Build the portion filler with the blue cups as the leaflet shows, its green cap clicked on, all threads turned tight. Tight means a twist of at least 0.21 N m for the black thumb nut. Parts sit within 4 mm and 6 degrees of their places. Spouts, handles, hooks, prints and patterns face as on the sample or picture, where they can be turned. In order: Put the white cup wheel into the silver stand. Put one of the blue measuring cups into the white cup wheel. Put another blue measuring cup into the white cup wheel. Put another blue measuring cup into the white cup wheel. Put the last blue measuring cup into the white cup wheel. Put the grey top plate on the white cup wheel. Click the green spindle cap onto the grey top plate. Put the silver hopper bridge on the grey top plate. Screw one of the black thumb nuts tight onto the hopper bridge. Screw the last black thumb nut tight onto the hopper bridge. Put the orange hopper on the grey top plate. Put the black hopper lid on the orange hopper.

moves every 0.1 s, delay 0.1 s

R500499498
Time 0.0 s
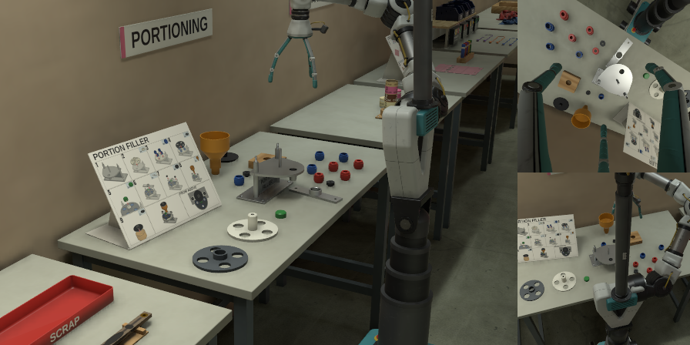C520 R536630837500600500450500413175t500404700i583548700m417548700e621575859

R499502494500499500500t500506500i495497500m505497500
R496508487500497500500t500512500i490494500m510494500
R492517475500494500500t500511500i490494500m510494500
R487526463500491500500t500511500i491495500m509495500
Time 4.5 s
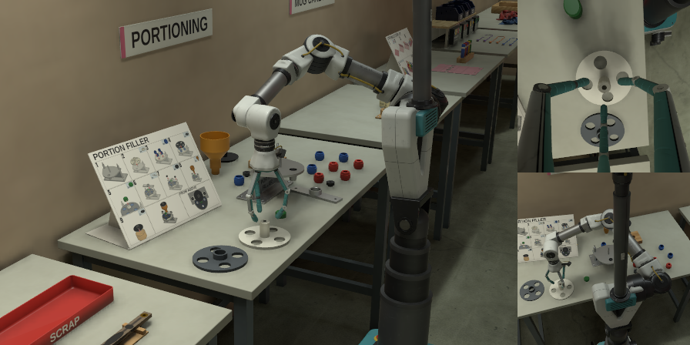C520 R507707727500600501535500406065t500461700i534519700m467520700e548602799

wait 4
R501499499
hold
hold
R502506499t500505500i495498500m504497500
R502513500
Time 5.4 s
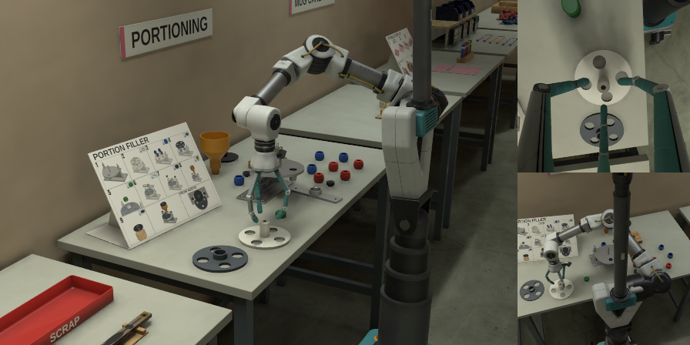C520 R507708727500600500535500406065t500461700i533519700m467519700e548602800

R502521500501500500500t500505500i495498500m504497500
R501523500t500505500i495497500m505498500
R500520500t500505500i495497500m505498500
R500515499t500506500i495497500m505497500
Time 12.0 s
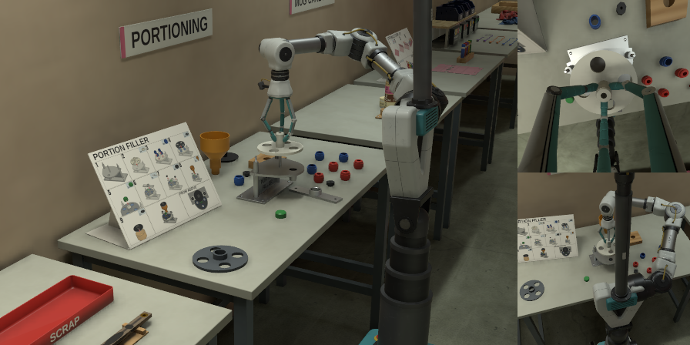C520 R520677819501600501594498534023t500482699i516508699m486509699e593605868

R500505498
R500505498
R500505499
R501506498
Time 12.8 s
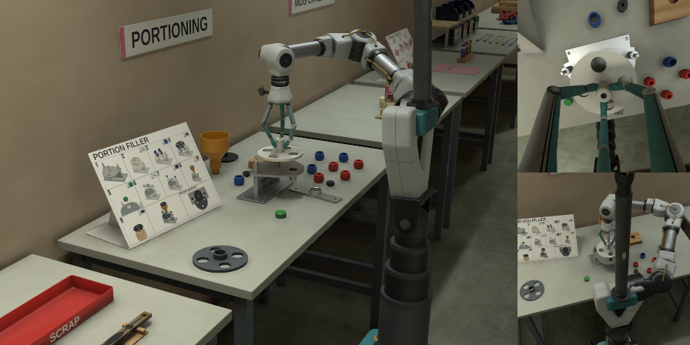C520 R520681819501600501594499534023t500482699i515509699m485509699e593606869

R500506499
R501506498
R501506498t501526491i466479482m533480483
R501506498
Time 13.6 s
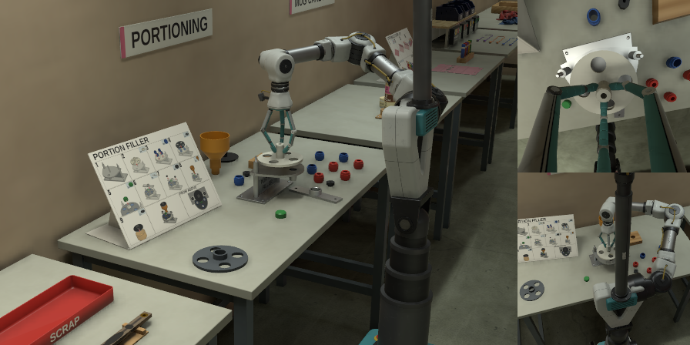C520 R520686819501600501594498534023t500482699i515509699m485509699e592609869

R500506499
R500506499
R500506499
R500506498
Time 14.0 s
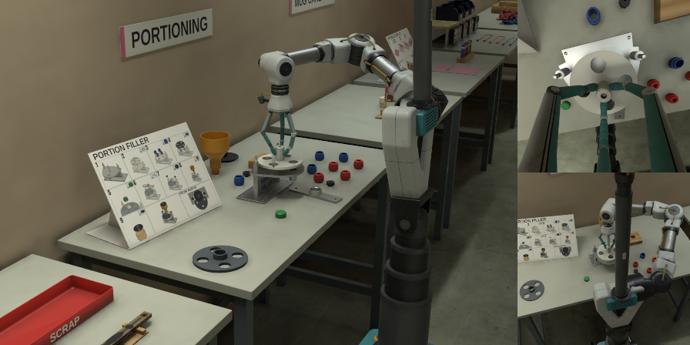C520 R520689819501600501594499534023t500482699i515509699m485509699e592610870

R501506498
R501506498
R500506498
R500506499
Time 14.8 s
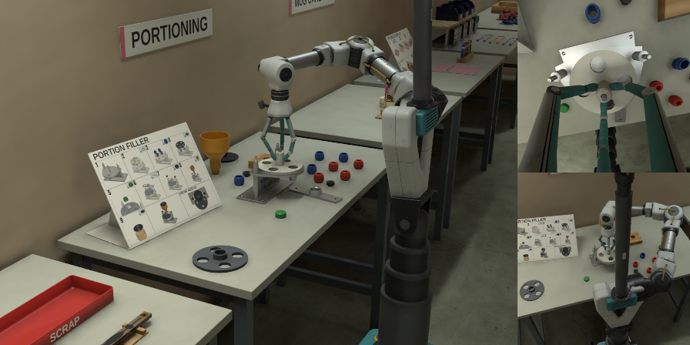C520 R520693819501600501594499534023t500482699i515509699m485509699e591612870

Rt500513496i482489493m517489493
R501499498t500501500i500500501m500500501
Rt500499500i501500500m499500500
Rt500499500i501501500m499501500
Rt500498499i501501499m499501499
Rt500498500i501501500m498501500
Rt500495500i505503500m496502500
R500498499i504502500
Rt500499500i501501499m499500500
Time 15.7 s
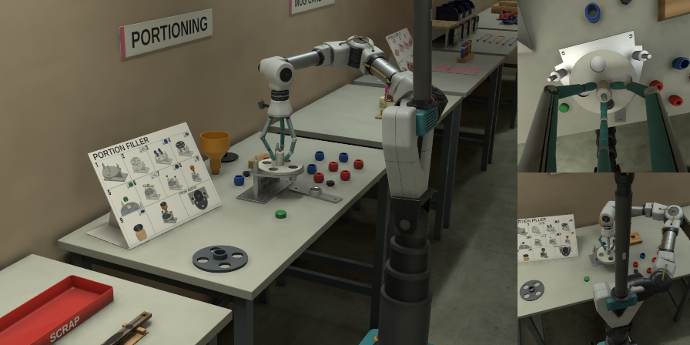C520 R521693819501600501594499534033t500477699i520511700m481512699e591612870

R500492499t500496500i504502499m495502500
R500482498t500490500i509505500m490505500
R503469503t500485500i513508500m486508500
R507458509t500487500i511507500m489507500e517482502
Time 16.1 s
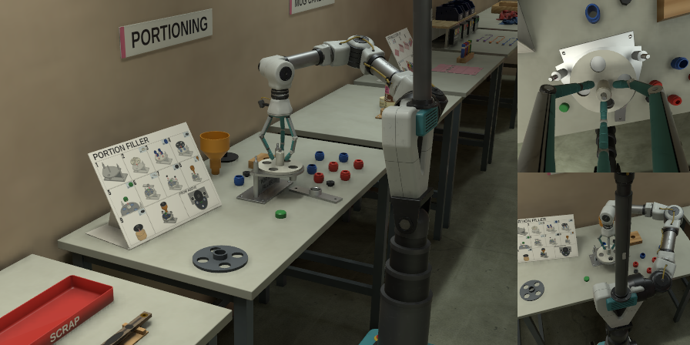C520 R521691819501600501594498534047t500470699i526515699m474515699e591611870

R516462524i507504500e529489510
R526477540e542498518
R534495553500500500500e552511525
R537507560e557517526
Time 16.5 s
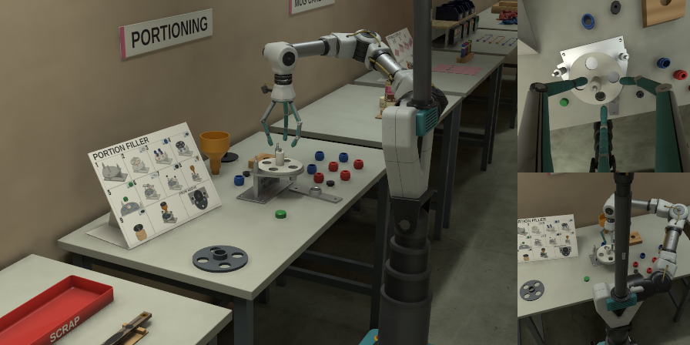C520 R524680825501600501594499534072t500457699i537521699m464521699e599607872

R538514560e558521524
R537519559e555523520
R536524558e554525517
R535528556500499500500e553527514
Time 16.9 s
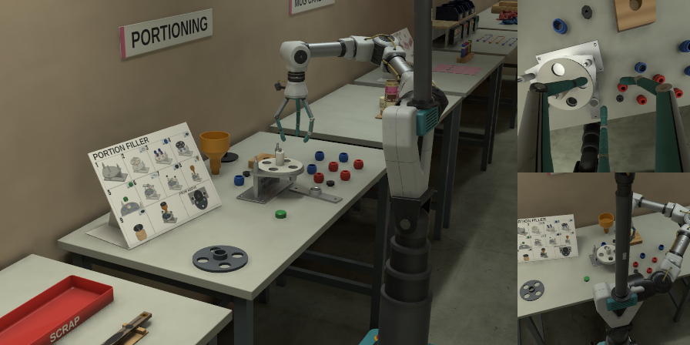C520 R537685847501600500594499534073t500457699i537521699m464521699e621615881

R533534553e549528511
R531541549e544527508
R525547541501500500500
R520552531
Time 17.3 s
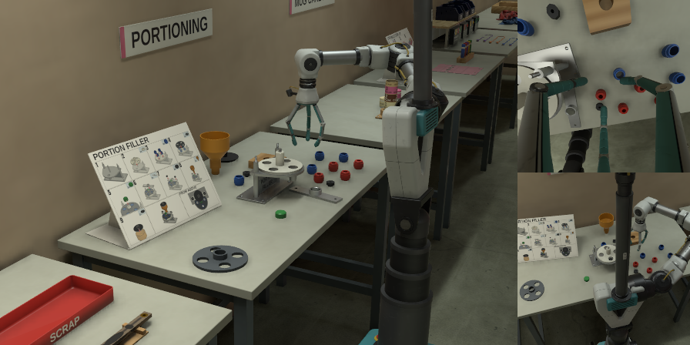C520 R547694863500600500594500534073t500457699i537521699m464521699e633621884

R513548519
R508538510
R503524504
R501513501500500501500
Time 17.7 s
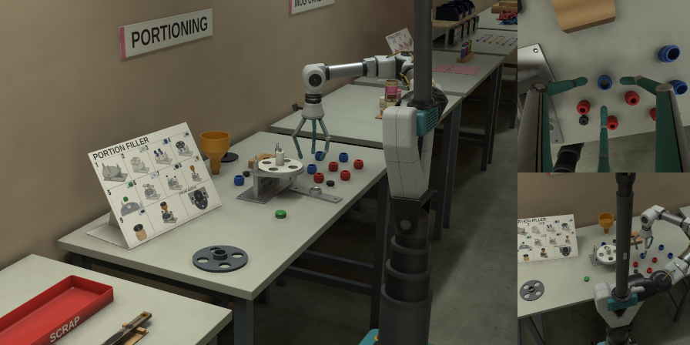C520 R552710871500600500594499534073t500457699i537521699m464521699e639628885

hold
hold
hold
R500499498
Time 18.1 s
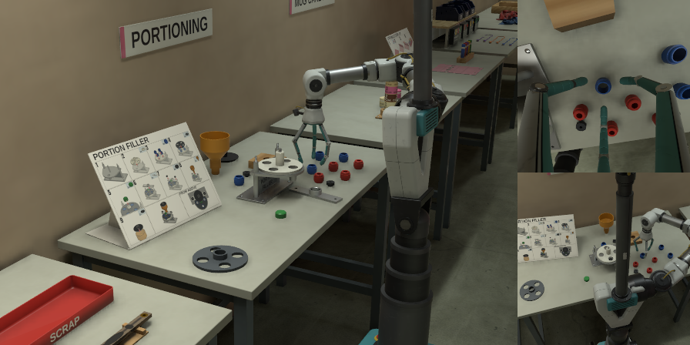C520 R552714872500600500594500534073t500457699i537521699m464521699e640630885

R500504498t500505500i496498500m504497500
R500510497
R500516497t500504500i496498500m504497500
R500518498t500504500i496498500m504498500
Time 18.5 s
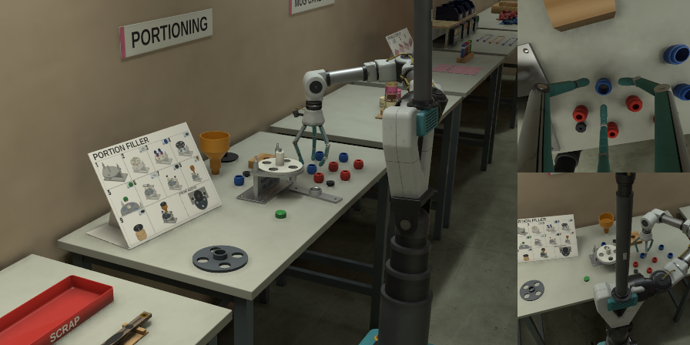C520 R552716872500600500594500534064t500462699i534520699m467519699e639630885

R500516498t500504500i496497500m504498500
R501511499t500504500i496497500m504498500
Rt500504500i496498500m504498500
R501502499t500504500i496498500m504498500
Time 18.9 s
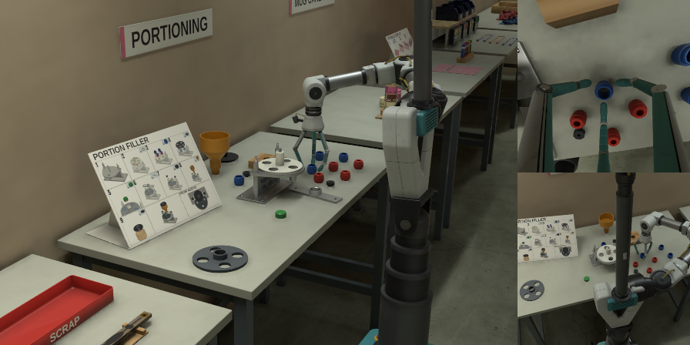C520 R552721872500600500594500534054t500466699i529517699m472516699e639632886

Rt500504500i496498500m504498500
Rt500504500i496498500m504498500
Rt500504500i496498500m504498500
Rt500504500i496498500m504497500
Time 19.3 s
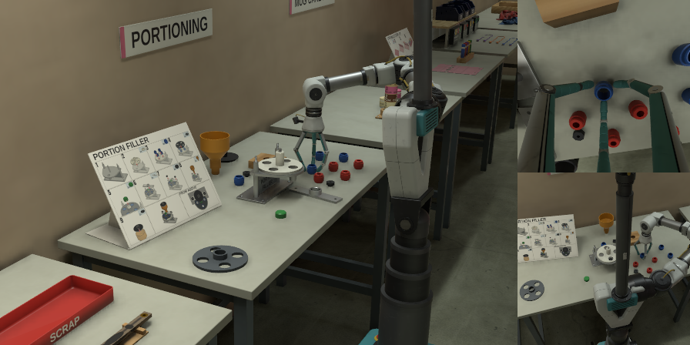C520 R552721872500600500594500534042t500472699i524514699m477514699e639632886

Rt500504500i496498500m504497500
Rt500504500i497498500m504498500
Rt500499500i500499500m501500500
Rt500505498i492495497m508495497
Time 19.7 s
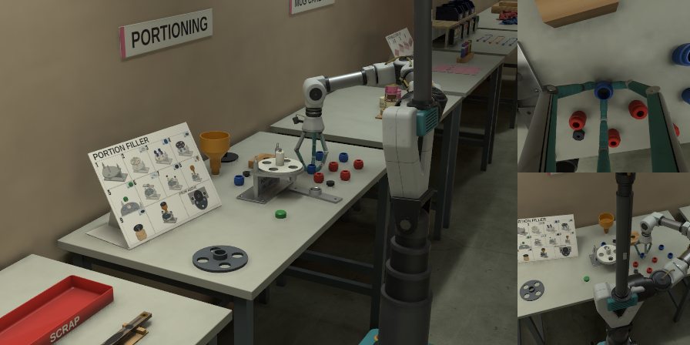C520 R552721872500600500594500534036t500475699i521512700m480512700e639632886

Rt500512496i484491494m516490494
Rt500517495i479489492m520488492
R500493498i480489493e498495499
R499484497501499500500t500515496
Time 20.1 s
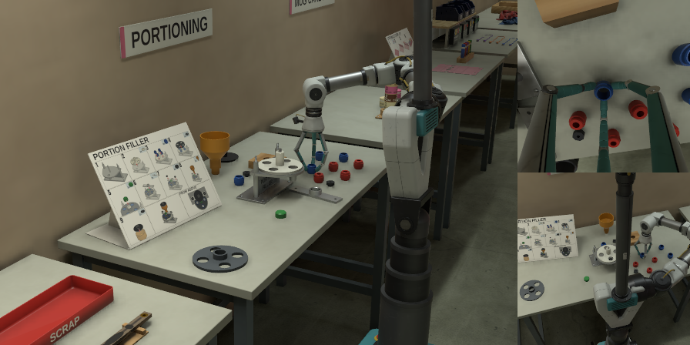C520 R552721872500600500594500534032t500477698i519511698m481511699e639632886

R496470491501498500500
R491458482500497500500m519488493
R484450472500496500500
R479447462500495499500
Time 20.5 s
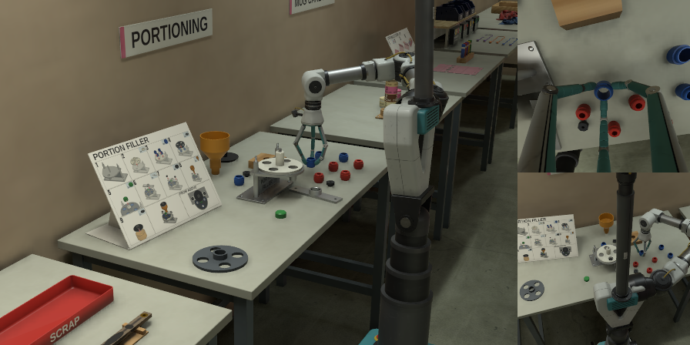C520 R550712869500600500593500536032t500477698i519511698m481511699e638629885

R475449454500495499500e468475495
R473453450500495499500
R471456448500495500500
R470458446500495500500
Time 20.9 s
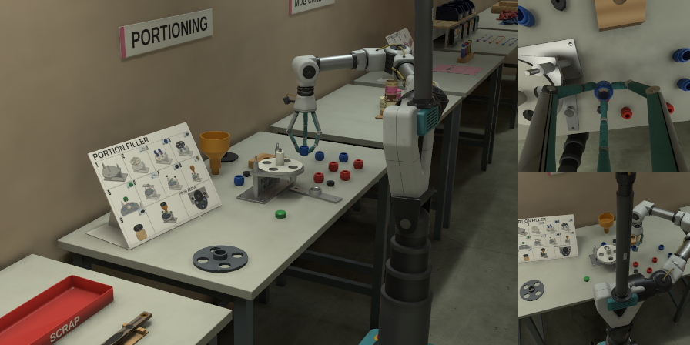C520 R542697855500600501591499541032t500477698i519511698m481511699e628621884

R470459445500495500500
R469461444500495500500e453476482
R469462444500495500500e453476479
R469463444500495500500e454475476
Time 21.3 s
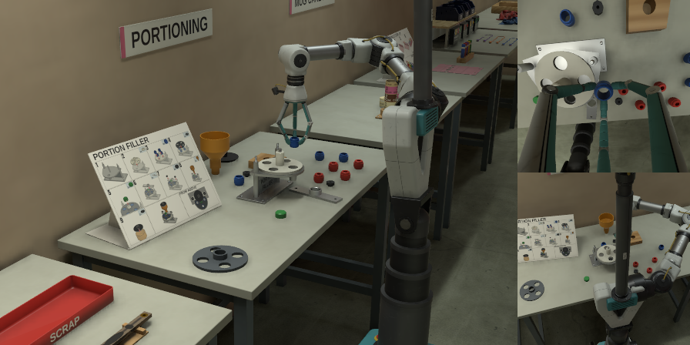C520 R531683836500600501588499547032t500477698i519511698m481511699e609611877

R468466442500495500500e453477473
R467472440500495500500e453480471
R468489442500495500500e453490472
R471511448500495500500e458499476
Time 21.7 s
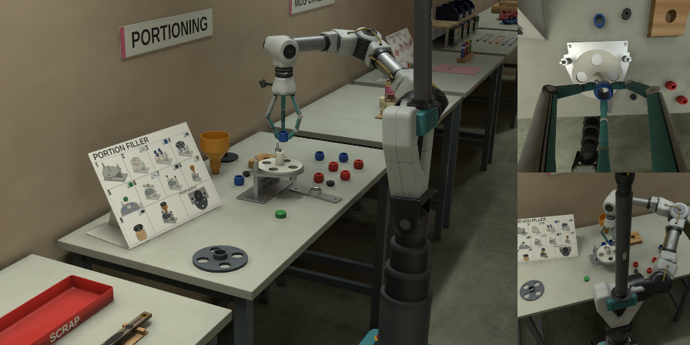C520 R522674820501600501586499551032t500477698i519511698m481511699e597605870

R478534460499495500500
R487549475499495501500
R494550488499496501500
R499540495500497501500
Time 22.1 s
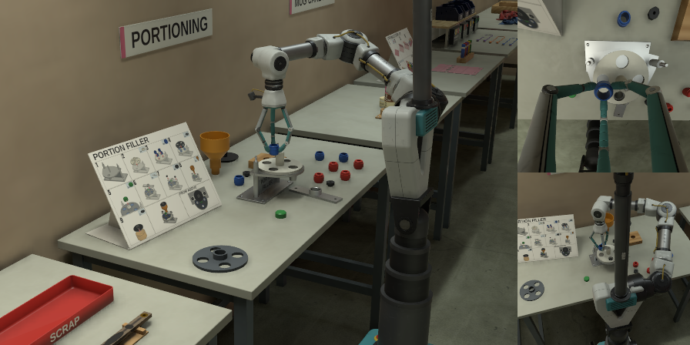C520 R515684808501600501583499556032t500477698i519511698m481511699e584606863

R501526498t500514496i480490493m519487492
R501514498
hold
R500502499
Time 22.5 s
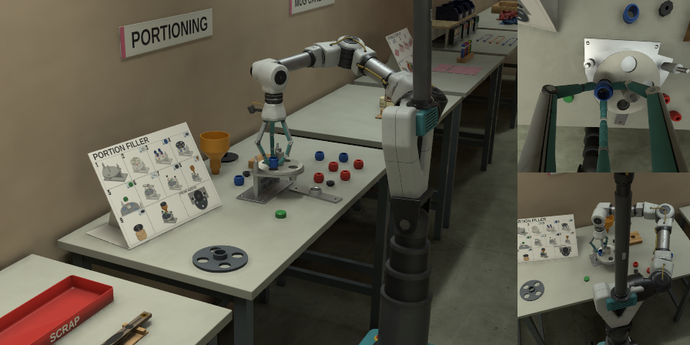C520 R515693807500600501582499558032t500477698i519512698m481510699e582611864

hold
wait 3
R501500499
R501502500499500500500
R501504500
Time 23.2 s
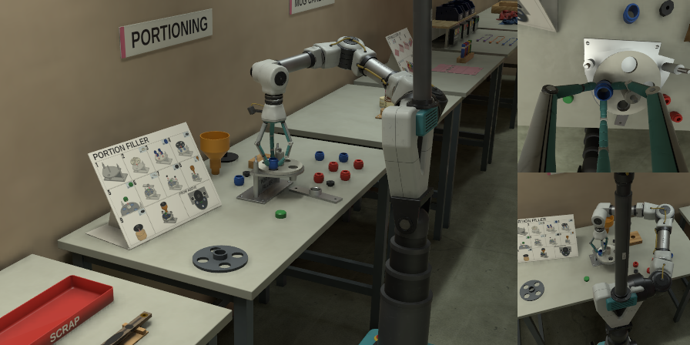C520 R515694807500600501582499558032t500477698i519512698m481510699e582612864

R501505500
R501505499
R501505499
R501505499
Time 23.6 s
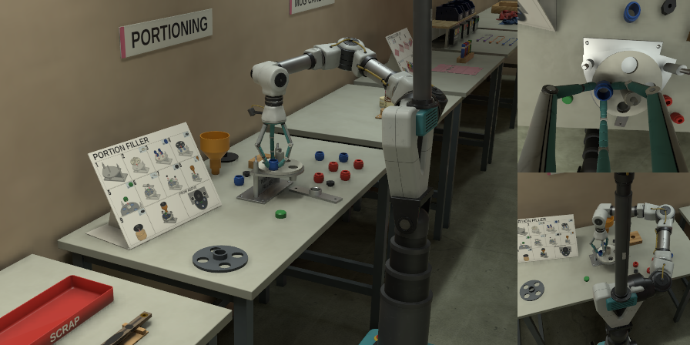C520 R515695808500600500582500558032t500477698i519512698m481510699e582613865

R500505499
R500504498
Ri481489494m520488493
hold
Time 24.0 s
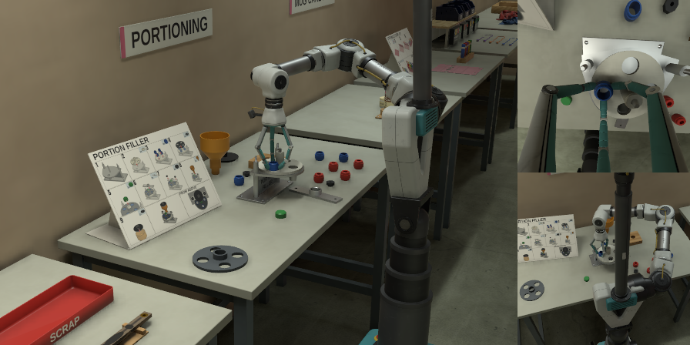C520 R515697808500600500582500558032t500477698i519512698m481510699e582614865

hold
R501500499t500511497i485492495m515491495
R501499499t500504499i495497499m505497499
Rt500499500i501500500m499500500
Rt500499500i501501500m499500500
Rt500498500i501501500m499501500
Rt500498500i502501500m498501500
Rt500498500i502501500
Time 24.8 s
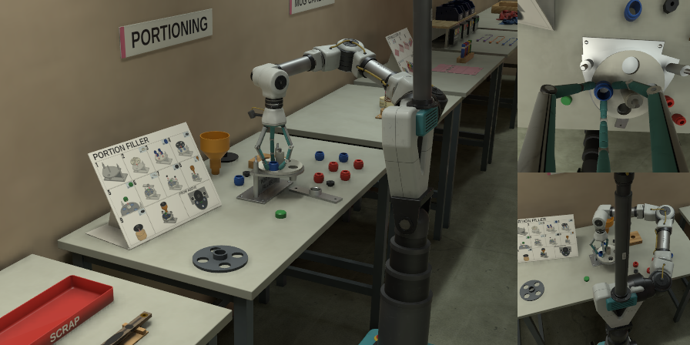C520 R515697808500600500582500558037t500474698i521513699m479512699e582614865

Ri503501500m497502500
R500493498t500495500i505503500m494504500
R500483498t500489501i510505500m490506500
R502469500500501500500t500486501i512507500m488507500
R505454504501503500500i509505501e512479500
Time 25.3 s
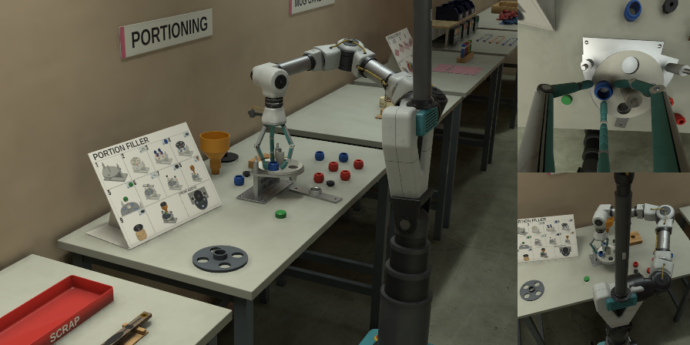C520 R515695808500600500582500558058t500464699i530518699m470517699e582612865

R512449515501506501500e524476506
R521452528500508500500
R531466541500509500500
R537482550500509500500
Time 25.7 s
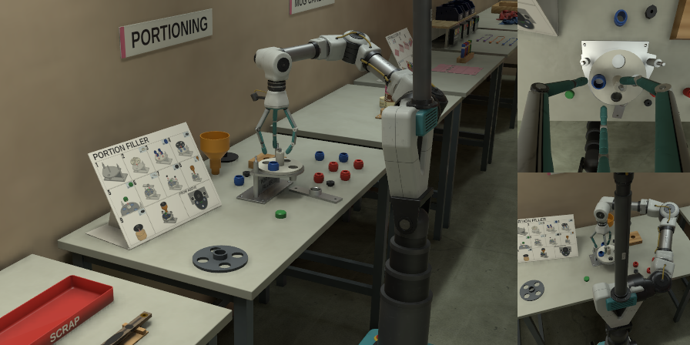C520 R518681812500600500585500553072t500458699i537521700m464521699e588606866

R541498554500509500500
R541508555500509500500e560514528
R541514555500509499500
R541517555501509499500
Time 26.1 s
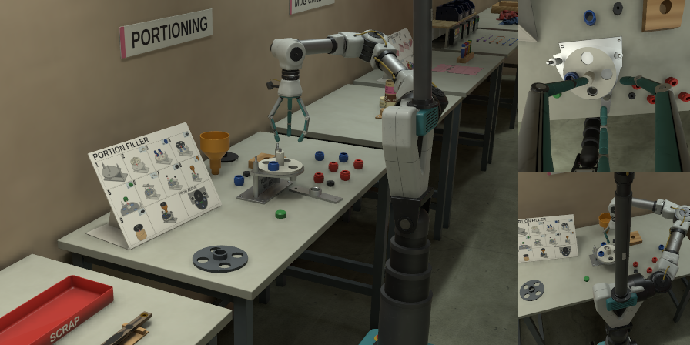C520 R530678829499600500590501544072t500458699i537521700m463521699e606608876

R541519554501509499500
R540519554501509500500
R540520554501509500500
R540519554501509500500e557524508
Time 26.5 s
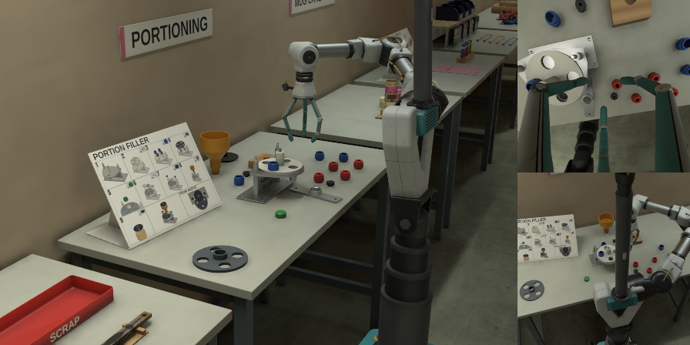C520 R544685849499600500594501534072t500458699i537521700m463521699e629617883

R541520554500509499500e556524505
R541519554500509499500e554524502
R541519554500509499500e553522499
R540519555501509500500
